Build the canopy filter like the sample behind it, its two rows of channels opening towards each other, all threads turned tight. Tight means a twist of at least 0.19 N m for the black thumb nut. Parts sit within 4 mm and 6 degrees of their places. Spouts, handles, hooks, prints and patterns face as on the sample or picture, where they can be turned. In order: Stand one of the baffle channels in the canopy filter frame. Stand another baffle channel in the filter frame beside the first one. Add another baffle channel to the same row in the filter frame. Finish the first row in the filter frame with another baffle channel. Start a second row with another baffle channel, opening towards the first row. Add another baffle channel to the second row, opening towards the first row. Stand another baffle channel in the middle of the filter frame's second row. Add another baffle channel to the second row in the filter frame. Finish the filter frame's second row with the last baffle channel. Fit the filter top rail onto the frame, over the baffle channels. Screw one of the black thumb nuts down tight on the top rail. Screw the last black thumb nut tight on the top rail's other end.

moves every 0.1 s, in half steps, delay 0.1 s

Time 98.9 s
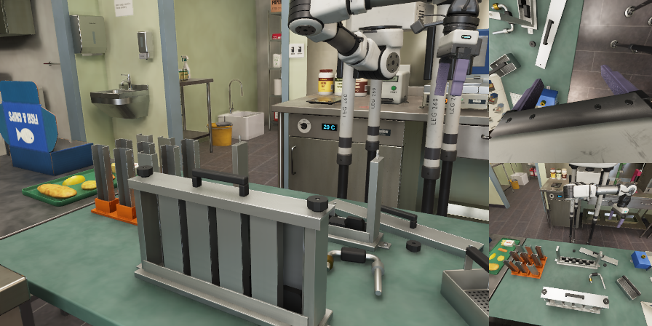C515 R608525479487599492517510598110e537477527

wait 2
R502502498498500498500
R505504492494500495500
R509506489493502493500e496502504
R512508483489502491500e495500506
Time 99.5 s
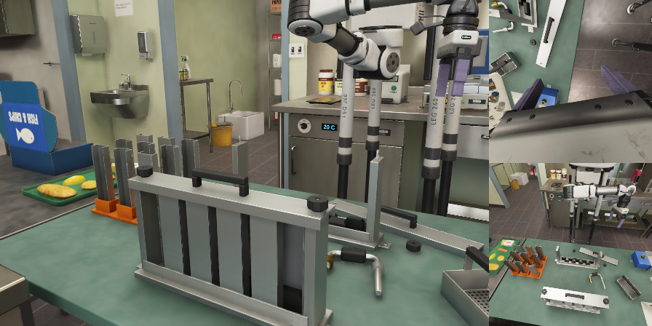C515 R608525478489599489517512598110e536477528

R516508477485502489500e491502509
R518508473481502484500e489508511
R523508470479502482500e487506513
R527506468476502478500e485508515
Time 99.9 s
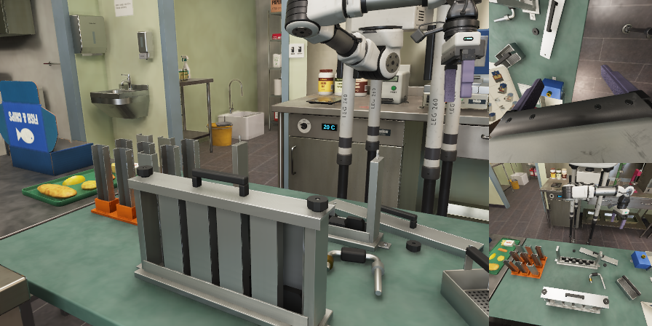C515 R611527474497598479520521596110e535478529

R533502465474502476500e481510516
R535498465470500471500e480516518
R539492465469498469500e480514520
R545484468467494467500e478514524
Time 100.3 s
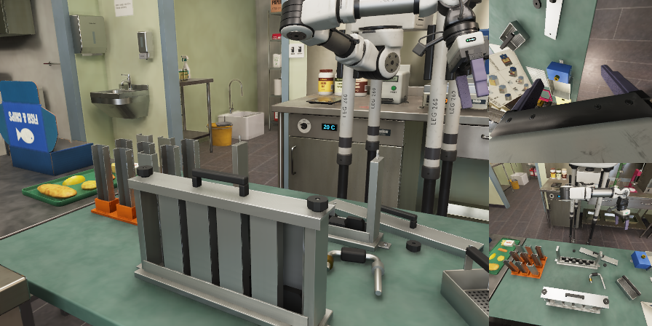C515 R618527467513591461526535590110e532480532

R549474472467492465500e478514524
R552466478465488461500e477516528
R553456487463486459500e477516530
R551444494461482459500e473518536
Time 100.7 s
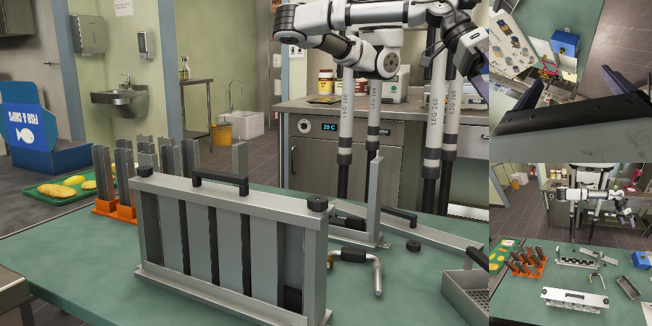C515 R628522461537573442531549582110e528482537

R536422497455482460500e470518546
R510396495445482463500e465518561
R480378496436486472500e463514575
R458370500433488484500e465508583
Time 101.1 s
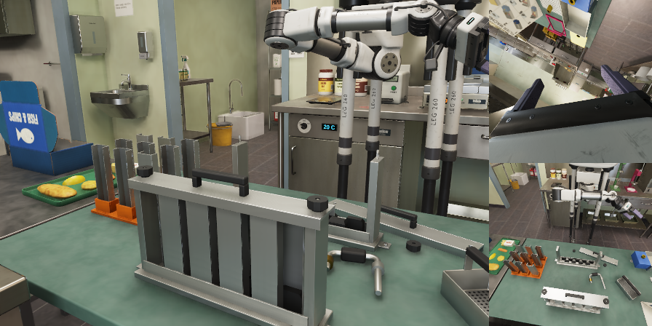C515 R633505460559539429536566566110e522485546

R445376511434490494500e470506588
R442386525436490502500e474506592
R444400541437490511500e478508594
R449420554440488519500e484510593
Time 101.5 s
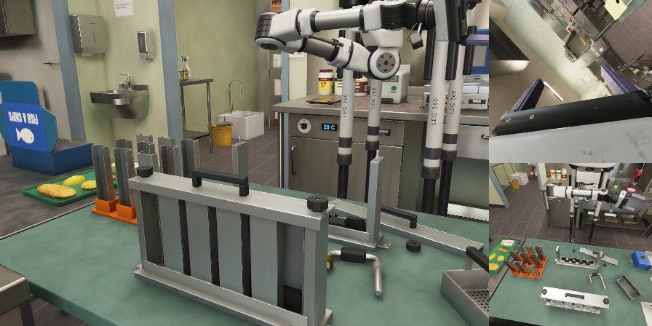C515 R623481463565504425533588534110e516486563

R454442562445486529500e490508593
R460466569451486536500e494508596
R462488569456488542500e500506594
R462512567463492551500e506506593
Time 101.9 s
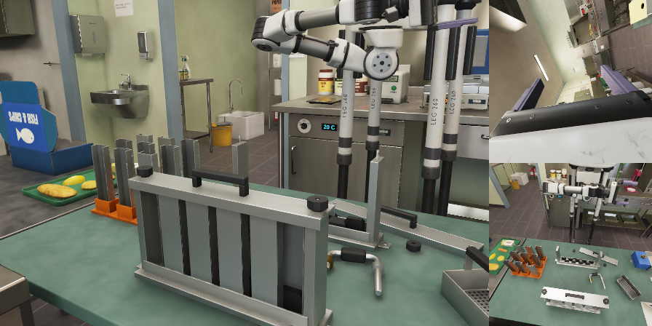C515 R614471476573493432511599501110e514486583

R457532558471496556500e510508591
R449548552479500560500e516506590
R440560543487504563500e520502588
R429568536492508564500e525500584
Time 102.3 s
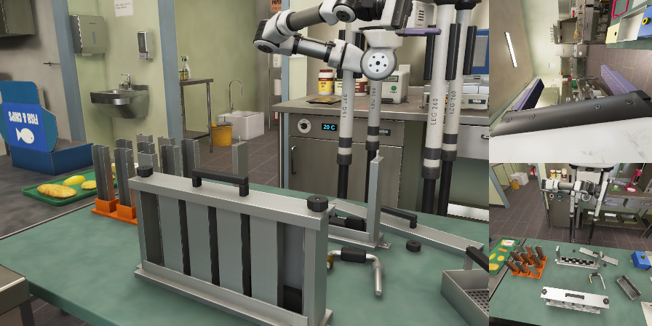C515 R605478488574511434472595484110e516488602

R415570531498514564500e529498581
R403570528503520562500e531500577
R391564527505526561500e534502573
R385556526507528559500e534500567
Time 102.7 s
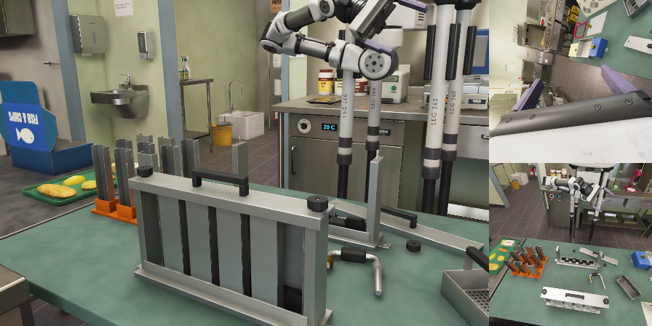C515 R588492495555539427433573489110e522488618

R379546528507530555500e536500565
R377538531510534551500e537498557
R378528538510536547500e538498553
R384518542510536543500e538496547
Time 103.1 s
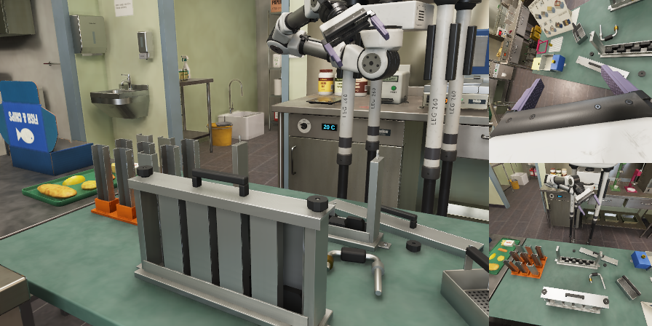C515 R563501502520559421411544510110e529489631

R390508543509534539500e536496543
R398502543507534535500e533498537
R408496544505532531500e531498533
R422494543506528527500e528498528
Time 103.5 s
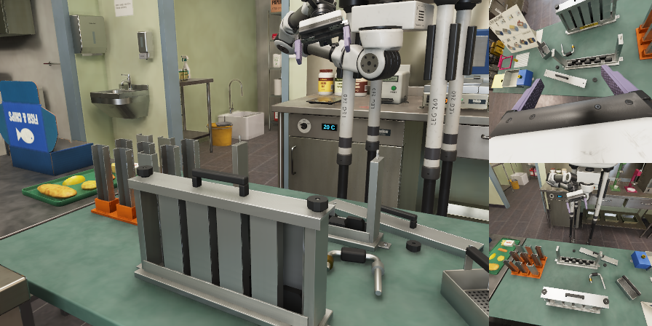C515 R542502511485564425408519534110e537489640

R434492538506524523500e524494522
R447490534504522518500e519496518
R457490528503518514500e515498513
R470492521501512510500e511502511
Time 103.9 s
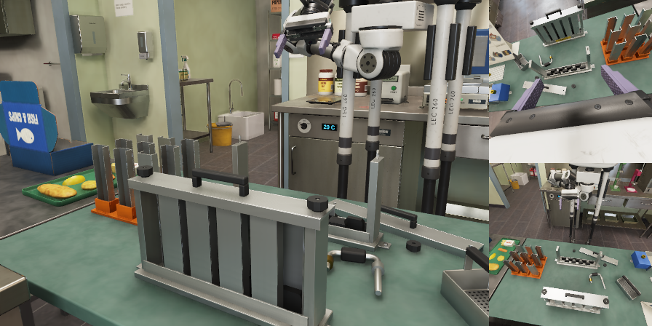C515 R529501519464563431413504549110e542489645

R481496514501508506500
hold
hold
hold
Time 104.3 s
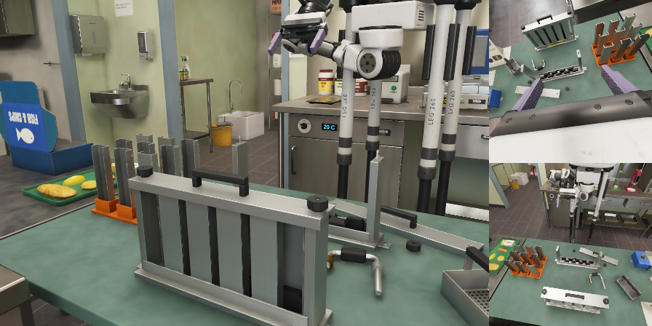C515 R526500521458562433415500553110e544489647

B501499500
R500500500 B508493500
B517484500
R496502500500500500500 B524477500
B523477500
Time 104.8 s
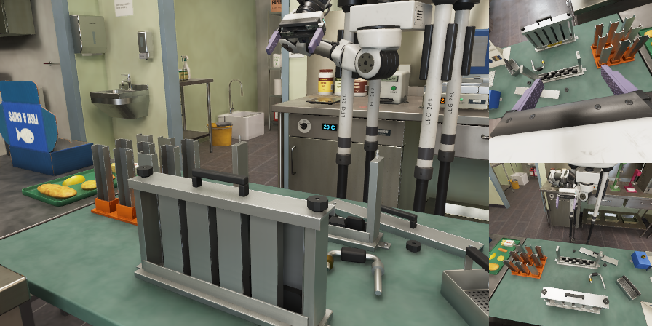C515 R523499521458562433415500553110e540489646

B515484500
hold
hold
hold
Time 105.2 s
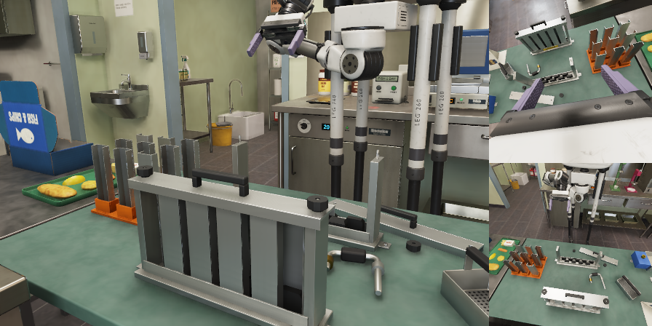C515 R512500520458562433415500553110e530489645

hold
hold
hold
R500500500
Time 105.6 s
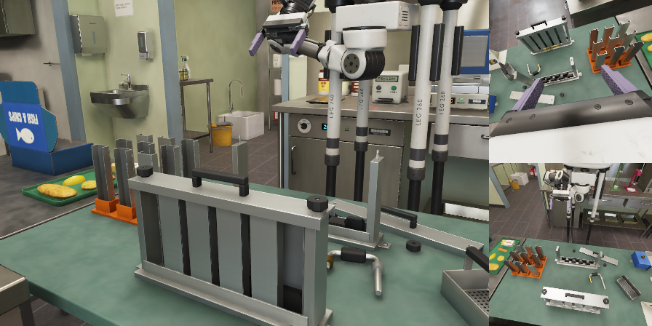C515 R513500520458562433415500553110e531489646

hold
hold
R480512498500500500460
R460524497500500500460
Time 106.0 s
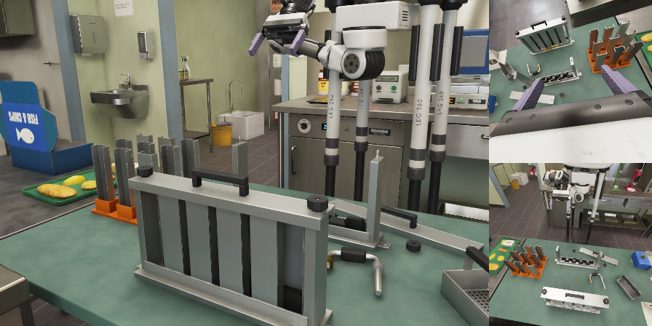C515 R513500520458562433415500553110e531489646

R434540494502500500460
R418548493502500500461
R408554492
R404556492
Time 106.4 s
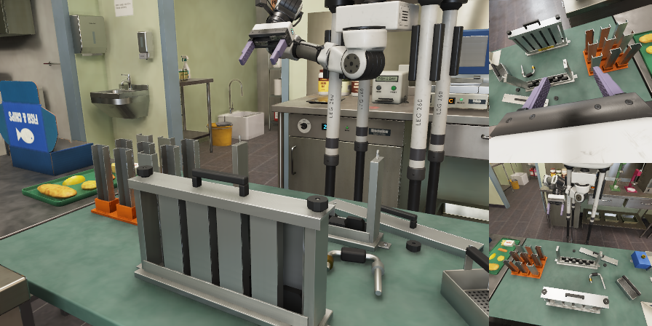C515 R501507519458562434415500553075e528494645

R402556492502500500500
R404558492
R404556492
R404556492502500502500
